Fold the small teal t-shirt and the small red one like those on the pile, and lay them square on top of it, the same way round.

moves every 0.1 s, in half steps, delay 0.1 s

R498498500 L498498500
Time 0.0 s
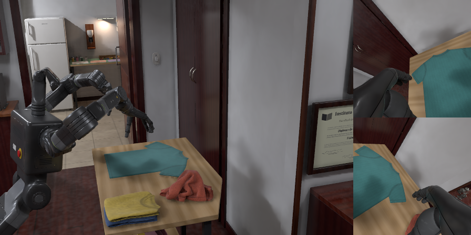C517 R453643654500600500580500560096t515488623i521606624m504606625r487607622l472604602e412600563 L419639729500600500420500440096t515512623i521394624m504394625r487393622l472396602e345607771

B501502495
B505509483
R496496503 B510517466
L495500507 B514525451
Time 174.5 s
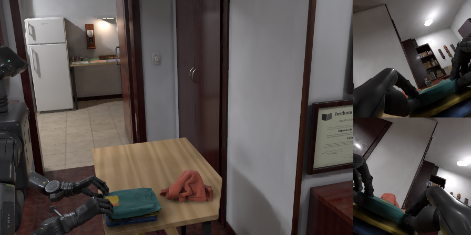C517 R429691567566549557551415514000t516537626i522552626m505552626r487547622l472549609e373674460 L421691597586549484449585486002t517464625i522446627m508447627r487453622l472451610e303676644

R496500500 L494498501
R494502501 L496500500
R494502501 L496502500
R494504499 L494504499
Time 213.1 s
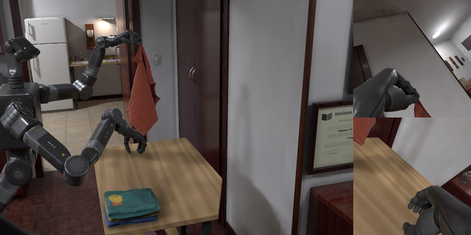C517 R447666655495599509589500546029t515525624i522569625m504569625r488569621l472571609e400652573 L449551756583549472451587506000t514455625i522450625m508448627r488453622l473451609e361617773

hold
hold
hold
hold
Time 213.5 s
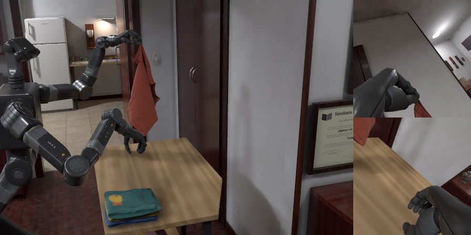C517 R447666655495599509589500546029t515525624i522569625m504569625r488569621l472571609e400652573 L449551756583549472451587506000t514455625i522450625m508448627r488453622l473451609e361617773

hold
hold
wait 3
R498496500508506497500t500498500i499501500m500501500r500501500l500501500 L500496486500496500500
R498494500515510494500t500493500i499507500m500507500r500507500l500507500 L501494472500492500500
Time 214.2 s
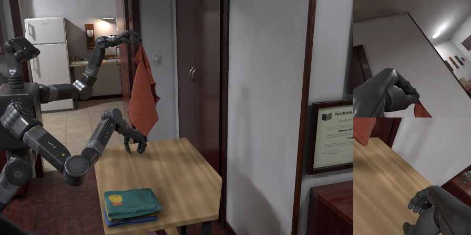C517 R447666656496599511589498545030t515524624i521569625m504569625r488570621l472572609e400653573 L449551755583549473450587506000t514455625i522450625m508448627r488453622l473451609e361617773

R498494500519514492500t500488500i500512500m500512500r500512500l500511500 L502492464500490500500
R498494500521514491500t500484500i500516500m500516500r500514500l500516500 L501492462500490500500
R498496502521514491500t500487500i500512500m500513500r500513500l501509500 L502492464500490500500
R498496502519512492500r500508500 L502494466502490498500
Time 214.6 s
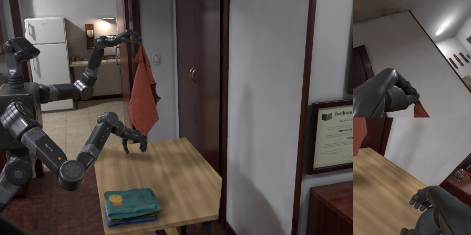C517 R447665656504597526593487535062t515509624i521586626m504585625r488585622l472588609e395657570 L450550748584549479450587502000t514455625i522450625m508448627r488453622l473451609e363616771

R498496502519512492500l500502499 L502494468500490498500
R498494502519514492500l500501500 L502494468500490500500
R498494504519514490500 L502494466500490500500
R498494504519514490500 L502492466500490500500
